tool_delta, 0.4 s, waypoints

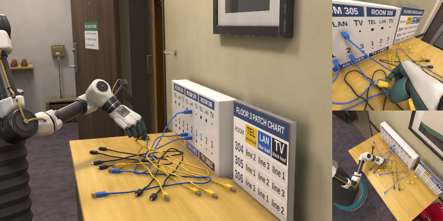R -98 405 1587, 33 89 31, 70 -1 -72, 2, tips 14 35 123, 16 59 125, 7 45 63, -10 42 56, -22 42 51. Base. Camera 496, 0 19 98, 100 2 0

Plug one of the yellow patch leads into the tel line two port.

R499500500500500500498t505525489i505476489m500500500r500500500l500500500 B522489568
